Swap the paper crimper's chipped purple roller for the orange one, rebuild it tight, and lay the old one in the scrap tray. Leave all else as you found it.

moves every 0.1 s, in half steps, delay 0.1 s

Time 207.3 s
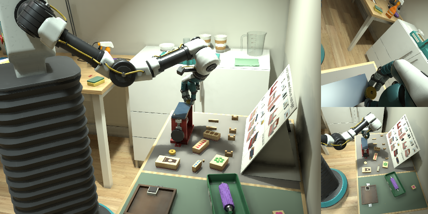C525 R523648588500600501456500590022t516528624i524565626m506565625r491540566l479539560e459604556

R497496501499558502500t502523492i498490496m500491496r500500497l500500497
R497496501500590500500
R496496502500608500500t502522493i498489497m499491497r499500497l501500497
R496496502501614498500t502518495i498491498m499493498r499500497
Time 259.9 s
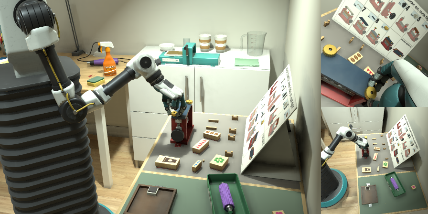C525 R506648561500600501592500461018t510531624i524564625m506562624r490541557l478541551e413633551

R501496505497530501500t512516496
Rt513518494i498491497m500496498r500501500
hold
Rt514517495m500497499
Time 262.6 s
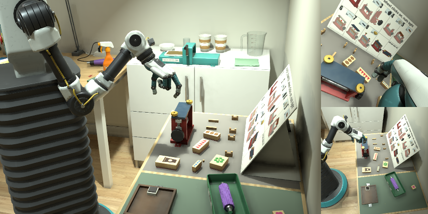C525 R498629564500600500593500462071t515504624i524590625m506589625r490540566l479539560e416632560

hold
hold
hold
hold
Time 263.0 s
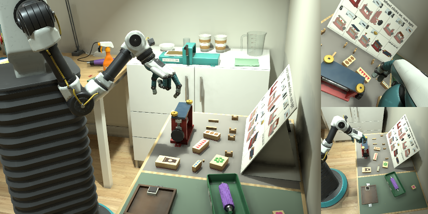C525 R498629564500600500593500462071t515504624i524590625m506589625r490540566l479539560e416632560

hold
hold
hold
hold
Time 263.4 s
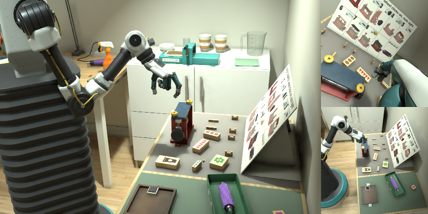C525 R498629564500600500593500462071t515504624i524590625m506589625r490540566l479539560e416632560

done
